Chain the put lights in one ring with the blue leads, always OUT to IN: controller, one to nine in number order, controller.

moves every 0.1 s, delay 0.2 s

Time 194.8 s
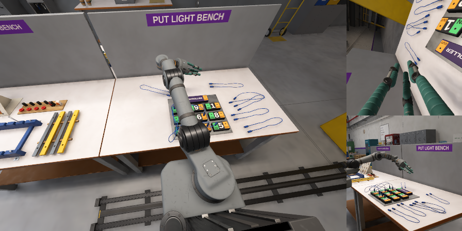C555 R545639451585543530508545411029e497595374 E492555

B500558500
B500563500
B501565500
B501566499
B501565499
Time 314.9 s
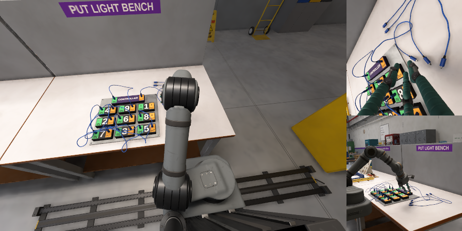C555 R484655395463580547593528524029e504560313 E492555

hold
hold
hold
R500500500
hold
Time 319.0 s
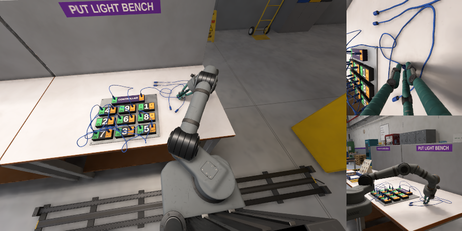C555 R511674422439579510553531579016e534592364 E492555

R500500500499500500512
hold
hold
hold
hold
hold
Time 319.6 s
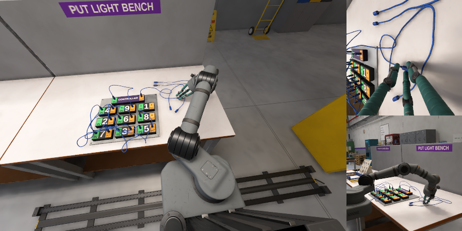C555 R511674422439579510554532578028e535592364 E492555

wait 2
R501499500
R503495499
R506485499502498498500
R508474498504496496500
R505465497509490493500
R500461497514482488500
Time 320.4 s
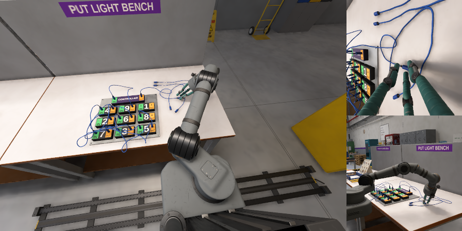C555 R513669421441580510553529580029e534587362 E492555

R494464498517476484500e474472482
R492474499518473481500
R492485499516470479500
R494494499514469478500
R494499500513469479500
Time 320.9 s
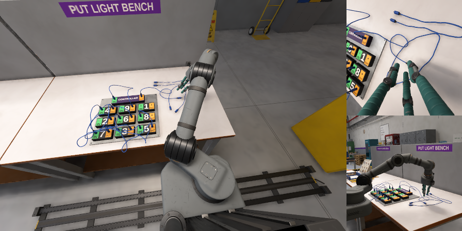C555 R512652420459590515520493598029e522573353 E492555

R495501499513470479500
R495500499512470478500
R494500498511469478500
R494500499507469477500
R495500499503469476500e475500493
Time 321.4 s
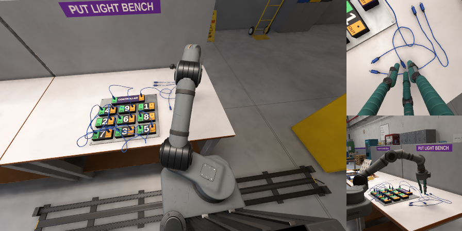C555 R509651420488597523456474586029e507568345 E492555

R494500500500469475500e474503494
R494500499498470475500
R494500499498470475500
R495501499498470474500
R494500499496470474500
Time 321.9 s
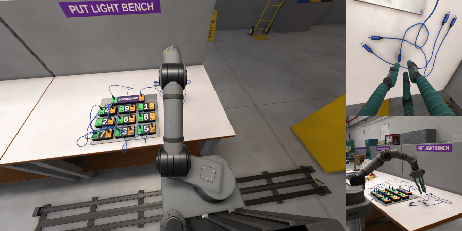C555 R506651419517595527410504544029e494568341 E492555

R494500499492472475500
R495501499488474474500
R496501499486475473500
R495501499484475473500
R495501499483476473500
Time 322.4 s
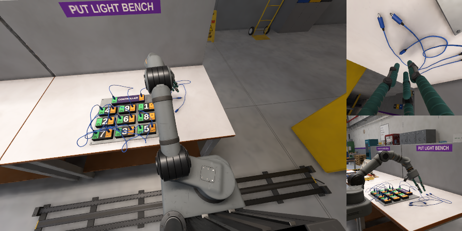C555 R502651419545584531414550489029e481571341 E492555

R495502500483477474500
R494504500483477474500
R492509499482479474500
R490516498480482475500
R489522499479484476500
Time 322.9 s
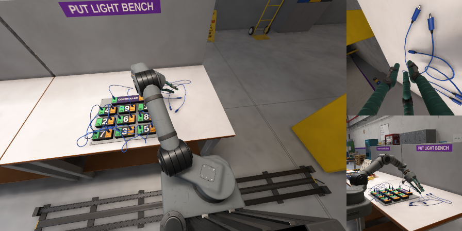C555 R499652418568565533463570439029e470581346 E492555

R489524499479486477500
R490521498483489481500
R493515499488493487500
R497508499493496493500
R499504500
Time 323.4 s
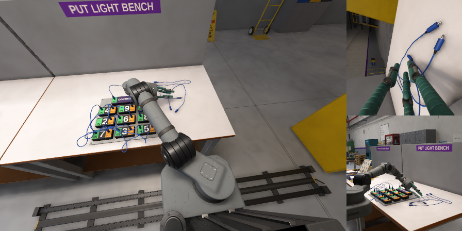C555 R494663417583546532507548413029e461601351 E492555

hold
hold
hold
hold
R508502501500502502500
R517506503499504504500
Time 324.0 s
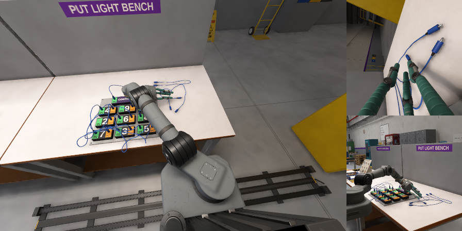C555 R493665417584544532511545411029e460603351 E492555

R527511504498506505500
R531515505498507505500e520502512
R524515504499505504500e515505510
R514512503e508506505
R506508502500500501500
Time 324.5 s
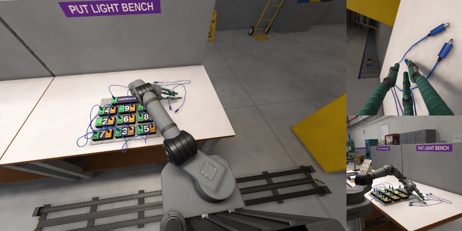C555 R505670419583550524500543410029e468603357 E492555

R503505501
hold
hold
hold
R501502500500500500478
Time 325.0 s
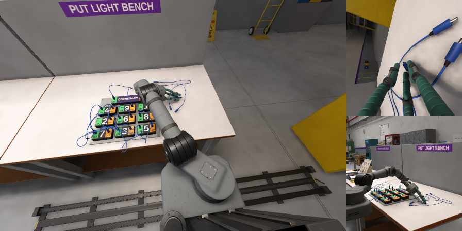C555 R507673420583551523499543410029e469604358 E492555

R502503500
hold
hold
hold
hold
hold
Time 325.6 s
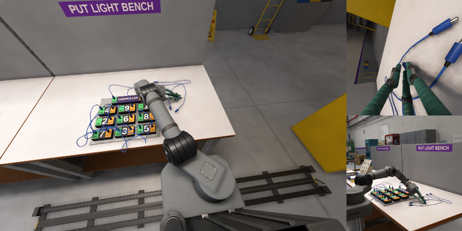C555 R508673420583552523498543410018e469604358 E492555

hold
R500501501e501498505
Re502495507
Re503493507
hold
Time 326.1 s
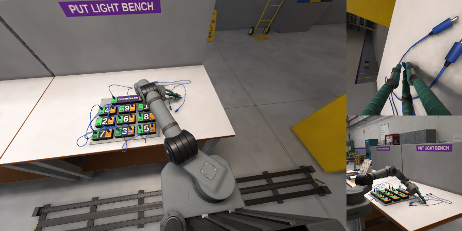C555 R508673420583551523499543410017e470604359 E492555

R500499500e503495505
R500496500e504493506
R499488500501502502500
R496475498505507505500
R491462496509511508500
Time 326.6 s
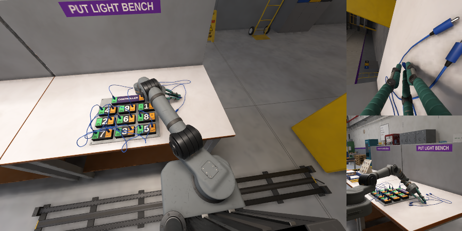C555 R508671420582552523497544410017e472599361 E492555

R487452494513516511500
R484448493517521514500
R480453492519523516500
R475463489519524517500
R468478487520525518500
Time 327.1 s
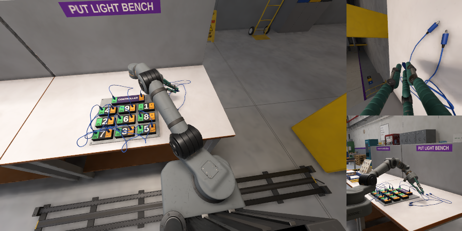C555 R500647417574566514459560431017e474583358 E492555

R463491485521526518500
R461497484521526518500
R459499484521525518500
R460499484521525519500e491480472
R460499483521525519500e491479467
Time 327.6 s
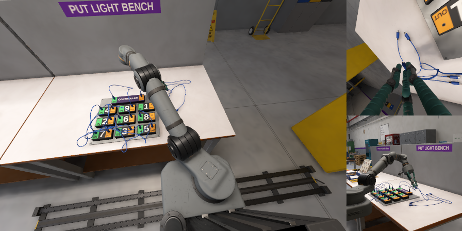C555 R480641409554583512418555485017e472575350 E492555

R459499482522526519500
R459500483522526519500
R459500484522526519500
R460501484521525518500
R462503484520524518500
